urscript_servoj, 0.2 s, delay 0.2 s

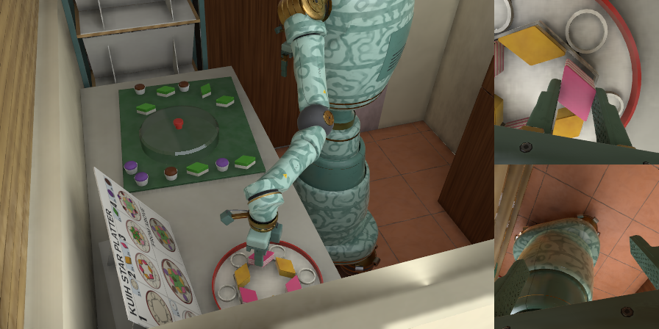R joints 32 44 -70 119 71 -103 101, 293 -175 -7, 0 1 -100, 0 -100 -1, 110. L joints -35 32 94 59 76 -113 -37, -138 720 51, 0 0 -100, 30 -95 0, 35. Torso joints 377. Base. Camera -528 1360 1034, 41 -61 -67, -83 -56 0
servoj([0.5571, 0.7610, -1.2294, 2.0699, 1.2461, -1.7987, 1.7613]) # right
rq_move(0) # right
servoj([-0.6179, 0.5567, 1.6331, 1.0296, 1.3240, -1.9727, -0.6498]) # left
rq_move(175) # left
set_torso([0.377])
set_base([0.000, 0.000, 0.0000])

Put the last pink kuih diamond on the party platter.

servoj([-0.5989, 0.5523, 1.6048, 0.9896, 1.2825, -1.8997, -0.6967]) # left
rq_move(184) # left
